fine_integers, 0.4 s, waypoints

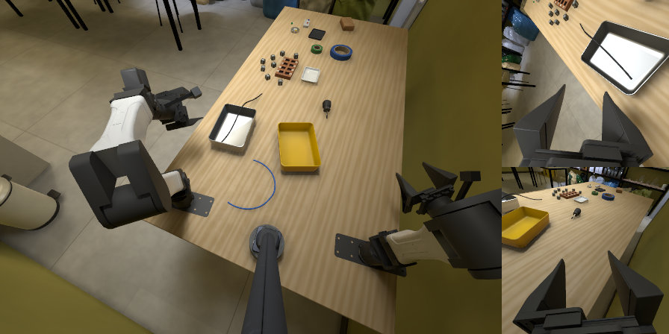R 291 -353 134, 83 44 -34, 54 -79 30, 75. L 330 329 157, 73 -16 -66, -67 -38 -64, 66. Camera -96 19 628, 47 14 -87, 28 -96 0
29146,-35314,13353,-22992,-9829,-17417,7500,33047,32892,15734,-21129,15180,-10787,6600

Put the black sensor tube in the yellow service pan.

29146,-35314,13352,-22992,-9829,-17417,7500,32508,31171,14234,-17959,19416,-7930,6200
